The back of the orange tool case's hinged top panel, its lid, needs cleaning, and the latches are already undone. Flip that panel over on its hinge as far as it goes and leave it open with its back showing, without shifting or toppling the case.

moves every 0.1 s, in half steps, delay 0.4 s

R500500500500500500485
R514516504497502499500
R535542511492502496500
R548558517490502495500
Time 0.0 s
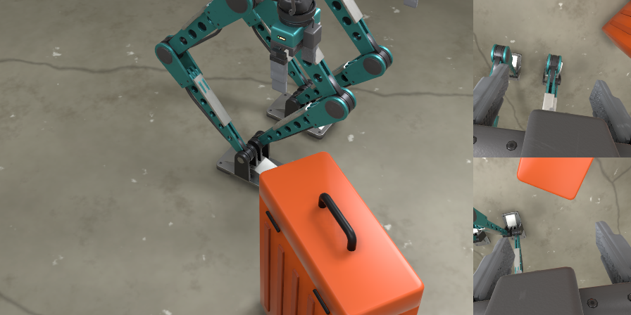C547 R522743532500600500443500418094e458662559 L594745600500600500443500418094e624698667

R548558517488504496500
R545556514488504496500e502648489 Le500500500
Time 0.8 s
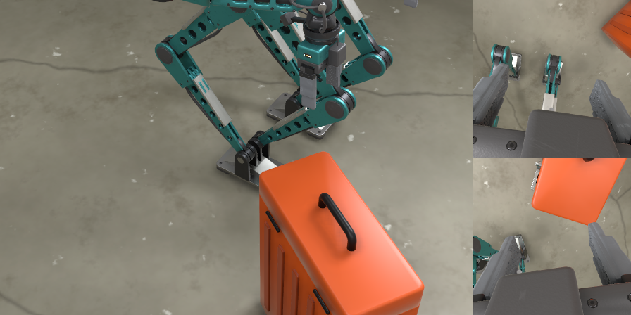C547 R538763537504599486440492421079e461698554 L594745600500600500443500418094e624698667

R547582503470510510500
R539576497469510515500
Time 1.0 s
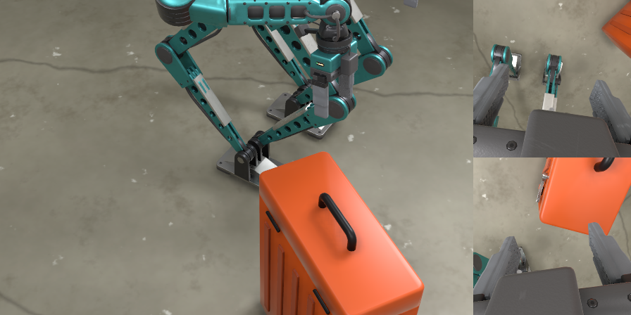C547 R545772539504598478438486423079e467714555 L594745600500600500443500418094e624698667

R529564492470510517500
R520554489468510519500
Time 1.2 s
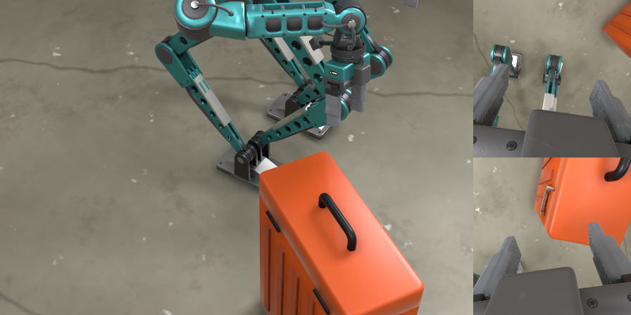C547 R552781540501595469435477427079e475725558 L594745600500600500443500418094e624698667

R510546486471510520500
R503538484472510522500
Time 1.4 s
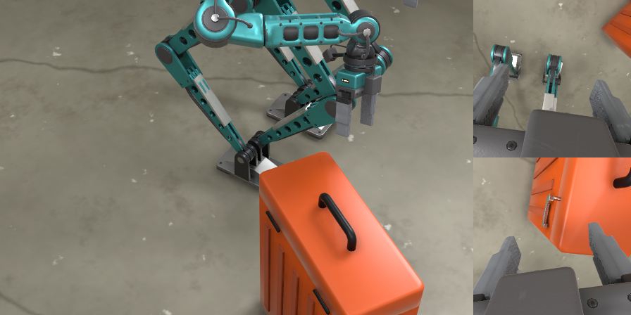C547 R557790540495591458434465433079e484734562 L594745600500600500443500418094e624698667

R498530482472508524500
R495524480474508524500
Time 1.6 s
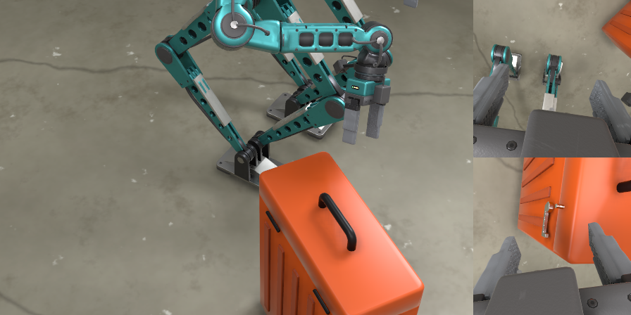C547 R560797539487584448434454441079e492739565 L594745600500600500443500418094e624698667

R490520478474510524500
R488516479476510523500
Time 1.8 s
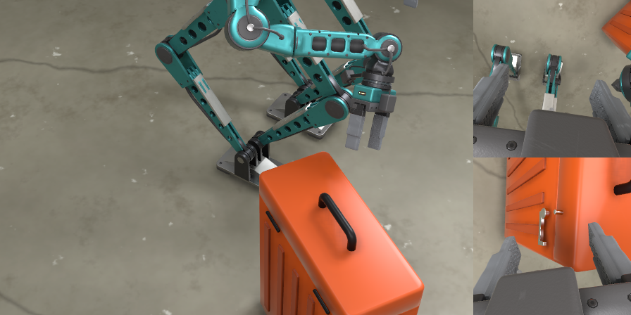C547 R561802537478577440436442449079e499743568 L594745600500600500443500418094e624698667

R487510481477508520500
R486506484481506519500
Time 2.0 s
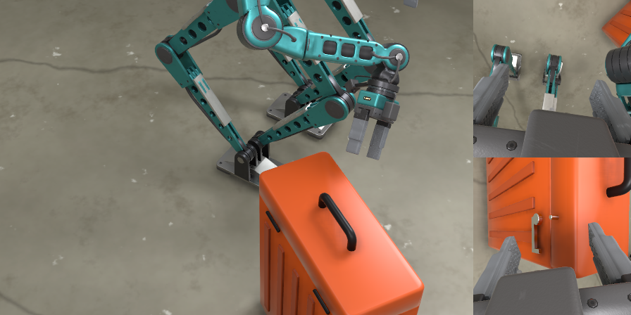C547 R561805535469567433441431458079e506745571 L594745600500600500443500418094e624698667

R492502490489504512500
R497500497495502504500
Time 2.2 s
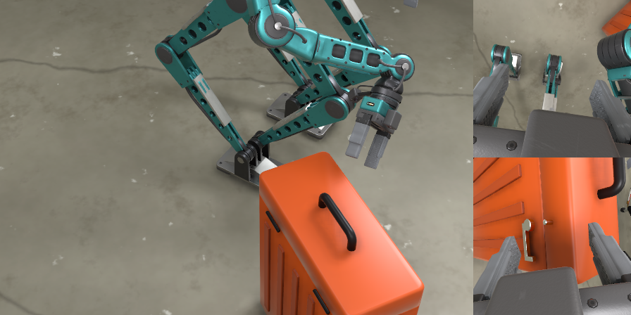C547 R560807533460557428446422468079e512746574 L594745600500600500443500418094e624698667

hold
hold
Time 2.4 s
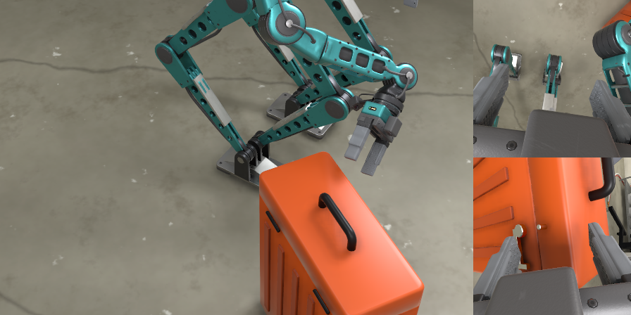C547 R558808531454547425451416476079e518747577 L594745600500600500443500418094e624698667

R491508486
R482516472502500499500
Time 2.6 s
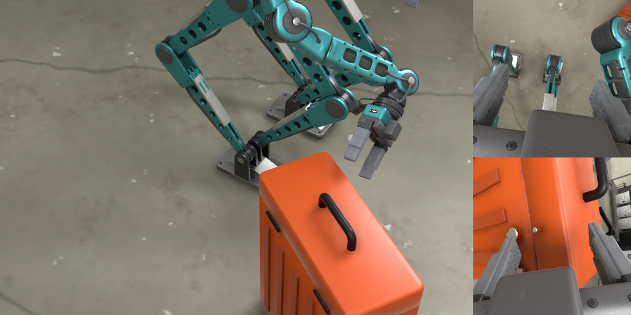C547 R557808530451543424454413480079e521747579 L594745600500600500443500418094e624698667

R478518467
R480518471
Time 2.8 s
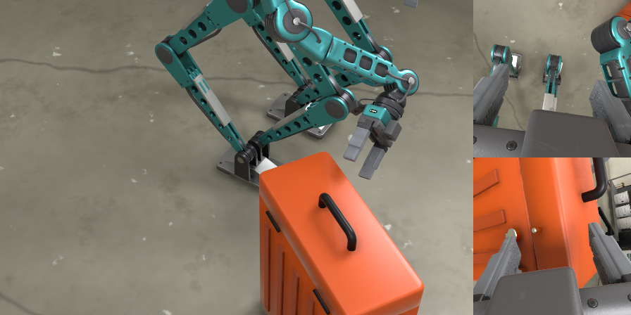C547 R557808530451543424454413480079e521747579 L594745600500600500443500418094e624698667

R483514476
R490510482500498500478
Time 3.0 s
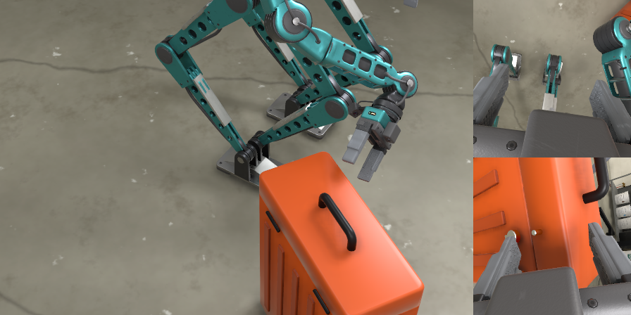C547 R556809528451543424454413480079e521747579 L594745600500600500443500418094e624698667

R494506489
hold
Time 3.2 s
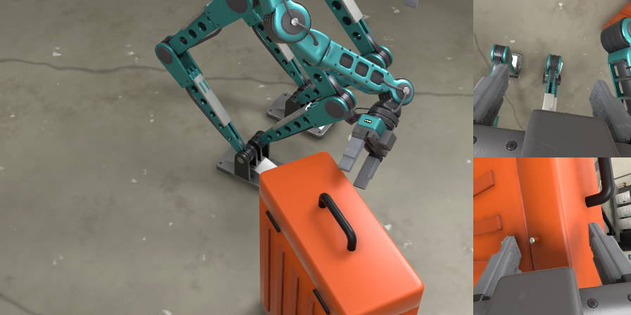C547 R554811524451543424454413480079e520746578 L594745600500600500443500418094e624698667

hold
hold
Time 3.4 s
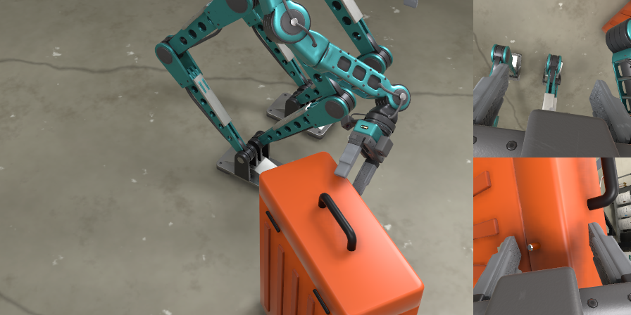C547 R552813522451543424454413480079e520746578 L594745600500600500443500418094e624698667

hold
R499494498502502495500
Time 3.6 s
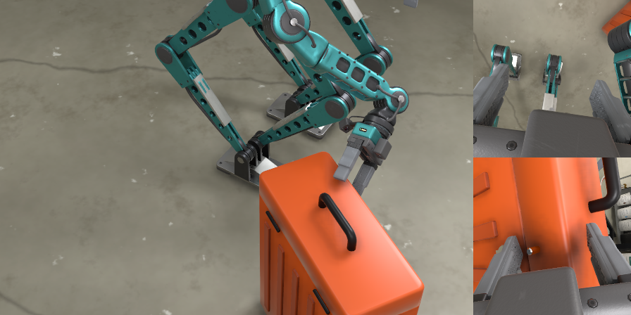C547 R551813521452543424454413479070e520746578 L594745600500600500443500418094e624698667

R497486499505502490497
R495478498507500485500
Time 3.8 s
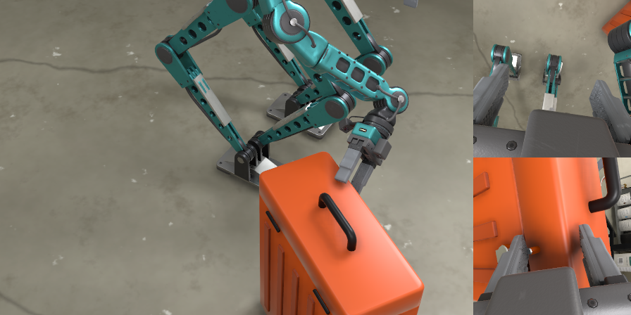C547 R551813521452543424454413479059e520746578 L594745600500600500443500418094e624698667

R492472496508500480500
R489468493509500478500
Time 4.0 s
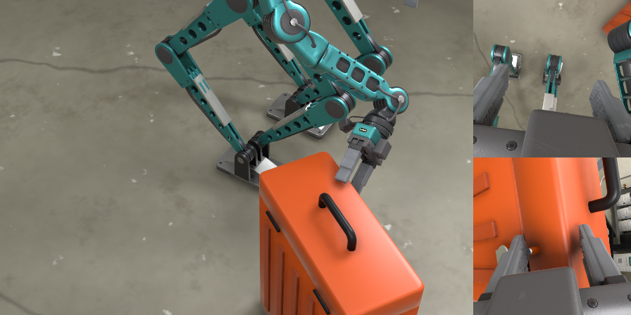C547 R551813521452544424454413479059e520746578 L594745600500600500443500418094e624698667

R487462492511500475500
R480458490511500471500
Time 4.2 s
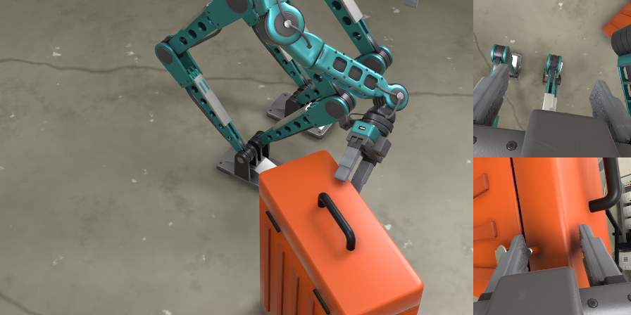C547 R551811521454548425450416477059e517746576 L594745600500600500443500418094e624698667

R474454486512502468500
R469454483514502466500
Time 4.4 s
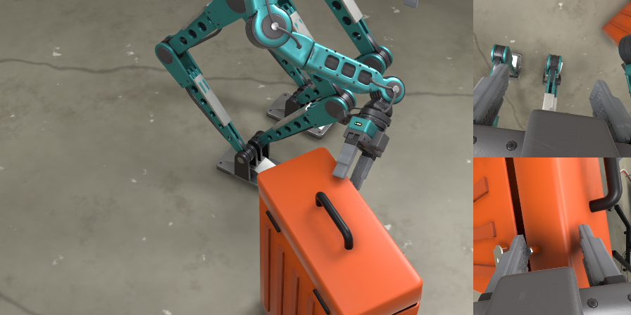C547 R550808521458554427444421474059e511745572 L594745600500600500443500418094e624698667

R466458482512502466500
R464462481512502468500
